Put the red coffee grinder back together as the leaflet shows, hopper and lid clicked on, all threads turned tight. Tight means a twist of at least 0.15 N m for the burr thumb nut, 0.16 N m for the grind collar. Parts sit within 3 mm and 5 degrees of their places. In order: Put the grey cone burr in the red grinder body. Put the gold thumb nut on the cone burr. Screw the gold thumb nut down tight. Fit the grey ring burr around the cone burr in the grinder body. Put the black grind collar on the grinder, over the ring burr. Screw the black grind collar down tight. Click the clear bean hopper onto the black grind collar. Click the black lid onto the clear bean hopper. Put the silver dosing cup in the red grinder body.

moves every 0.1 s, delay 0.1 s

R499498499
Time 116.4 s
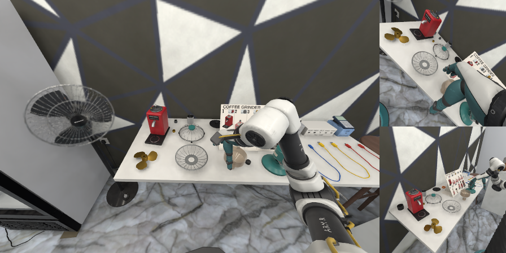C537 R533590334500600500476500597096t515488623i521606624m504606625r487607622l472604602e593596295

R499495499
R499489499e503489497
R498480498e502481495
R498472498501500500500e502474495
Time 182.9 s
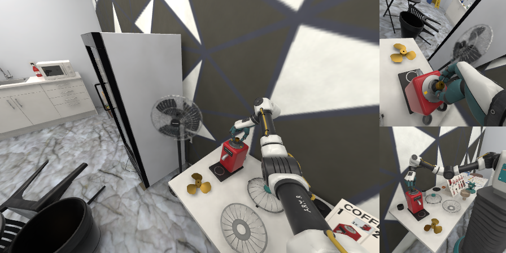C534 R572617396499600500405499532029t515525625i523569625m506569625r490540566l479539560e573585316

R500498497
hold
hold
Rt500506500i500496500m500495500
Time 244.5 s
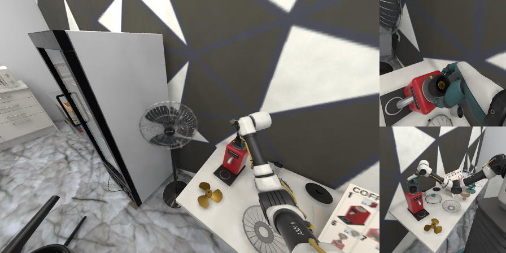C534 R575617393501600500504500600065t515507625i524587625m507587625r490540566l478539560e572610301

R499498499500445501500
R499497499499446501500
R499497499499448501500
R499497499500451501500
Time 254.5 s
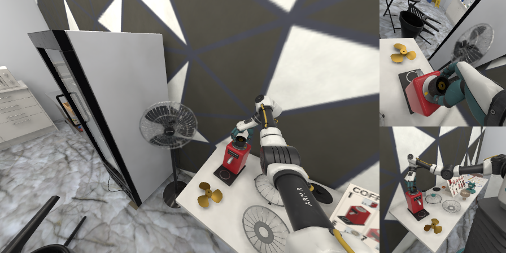C534 R575617393500600500401500517052t515513624i524580625m507581625r490540563l479539556e572579319

R499498498500526500500r500500497l500500498
R499499499500532500500
R500499499500542500500i499488498r500501497l500500498
R500499498500549500500
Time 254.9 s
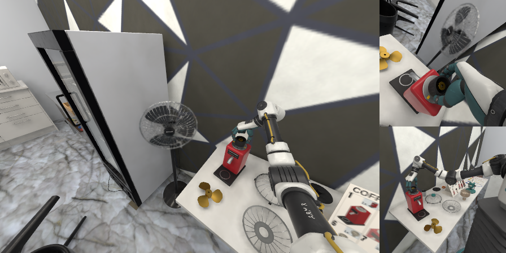C534 R575617393501600500418501558052t515513624i524579626m507580625r490540559l479540553e581596307

R500499498501552500500
R500499499501553500500r500501499l500501499
R500499499500555500500
R500499499500556500500
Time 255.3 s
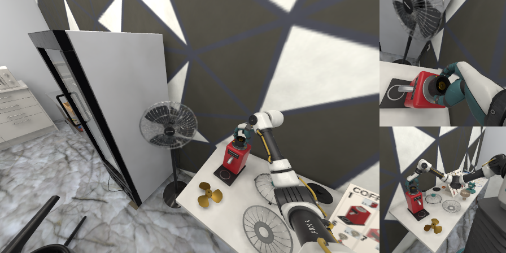C534 R575617393500600500477500597052t515513624i524579625m507581625r490541557l479540552e579607299

R500499498500556500500r499501499l500501499
R501499498500556500500
R501499498500556499500
R501499498499555499500
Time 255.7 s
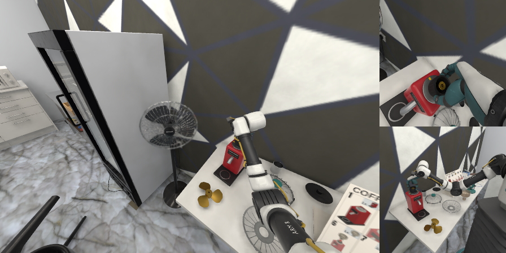C534 R575617393499600500543500590052t515513624i524579625m507581625r490542556l478542551e565611303

R501499497499556499500
R501499497499555499500
R501499497500555499500
R501498496500547499500
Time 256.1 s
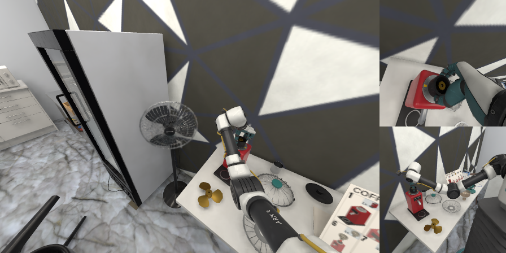C534 R576618393500600500596500526051t513514624i525579625m507581625r490542556l478542551e546600314

R501498496500527499500t506524495i497488498r500501500
Rt510524496
R500498498500502500500t512524496
R500498498
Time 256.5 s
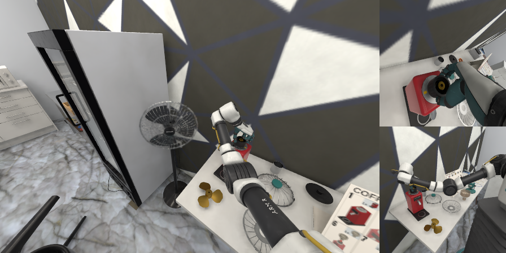C534 R576618393501600500600499494051t509513624i525579625m507579625r490543556l478542551e543595318

Rt513525496
R500498498500507500500
R500498498500515500500t514525496i496488499
R500498499500514500500
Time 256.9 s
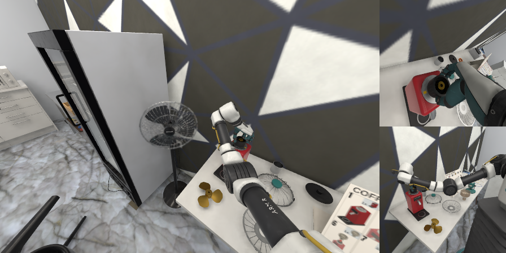C534 R576618393500600500600500492051t510513624i525579625m507579625r490543556l478542551e543594318

Rt516525495i496487498m499491498
hold
Rt517526496m499493499
hold
Rt511516498i498492499m500496499
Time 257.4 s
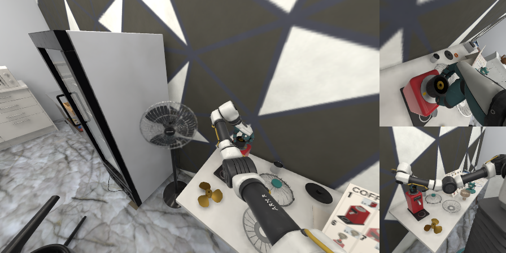C534 R576617393501600499598499481050t510513624i523579625m506577625r490543556l478542551e543591321

Rt502503500i500499500m500499500
Rt500498500i500502500m500502500
Rt501496500i500504500m500504500
Rt503493500i500508500m500508500r500499501l500499501
Rt506495500i500506500m500508500r500500503l501497503
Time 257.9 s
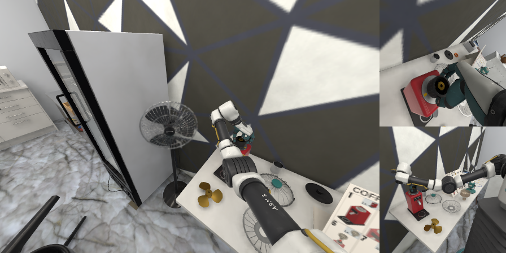C534 R576618393501600500598499480060t509508624i524584625m506582625r490543556l478541551e542590320

Rt505497500i500503500r500498506l500499504
Rt504500500r500499503l501499503
Rr500497504l501500505
Rt501501501r500498503
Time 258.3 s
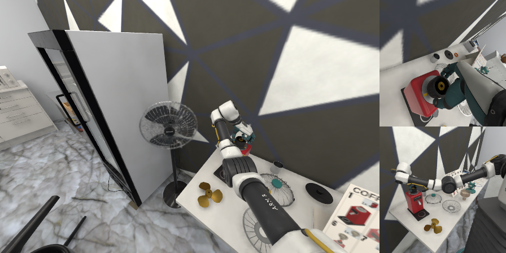C534 R576618393500600500598500480066t515506624i524587625m506587625r490541562l479539555e542590320

Rr500499503l500500504
Rt500501500r500500502
hold
Rr500501501
Rr500501501
R499498499
hold
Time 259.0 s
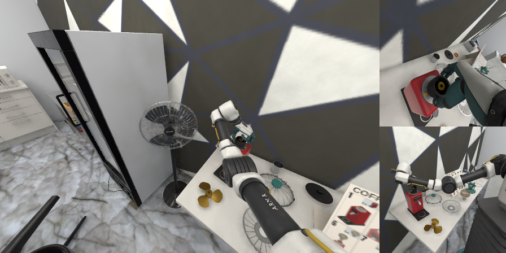C534 R576618393500600500598500480065t515507624i524587625m506587625r490540566l478539559e542590320

R499498500
hold
hold
hold
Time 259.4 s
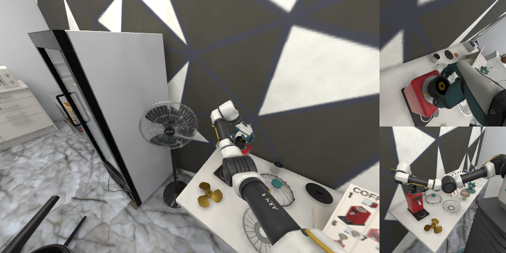C534 R576618393500600500598500480065t515507624i524587625m506587625r490540566l478539559e542590321

R499485498500499500500t500491500i500509500m500509500
R500473497500496500500t500481499i500516500m500519501
R503466495501490500500
R507471492500485500500i500509499
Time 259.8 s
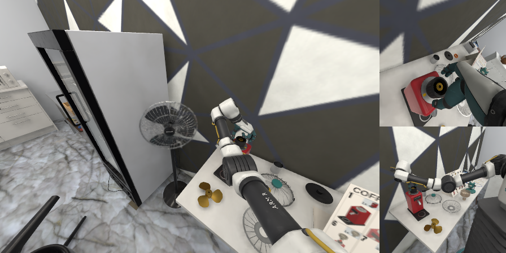C534 R576611393500600500599500483093t515493624i524600626m506601626r490540566l478539559e543589321

R511479488500482500500
R513487485500481500500
R512495483500481500500
R511500483500481500500
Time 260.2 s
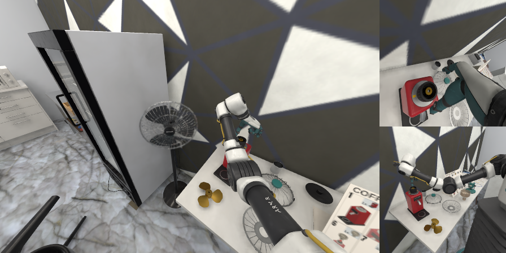C534 R580604389500600500600500508096t515488623i524604625m506606626r490540566l478539559e550597316

R509505484500481500500
R508506484500481499500
R507508485500481499500
R506508485500481500500
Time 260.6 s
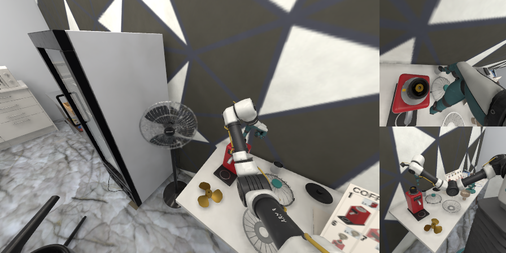C534 R584606383500600500595500531096t515488623i524604625m506606626r490540566l478539559e556605310

R505510485500481500500
R504510484500481500500
R503512484500481500500
R503512483500481500500
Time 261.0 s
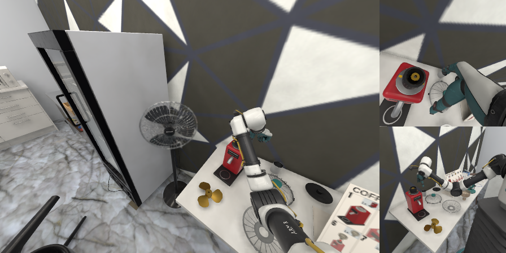C534 R586611378501600500583499555096t515488623i524604625m506606626r490540566l478539559e567612300

R502514482500481500500
R500517479500482500500
R497523473500486501500
R493528466500490501500
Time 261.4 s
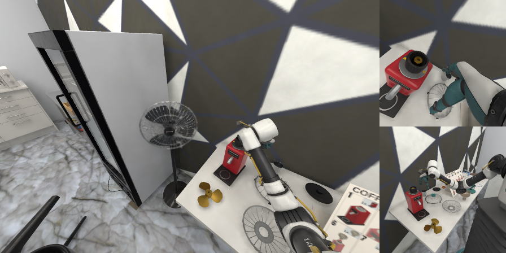C534 R587617371501600501566499575096t515488623i524604625m506606626r490540566l478539559e584614286

R487531461
R482531460
R479529465
R479523473499500500500
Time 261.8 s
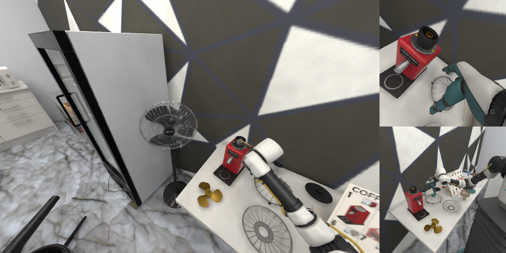C534 R582631355500600501559499581096t515488623i524604625m506606626r490540566l478539559e595616264

R485514484
hold
R499500500
hold
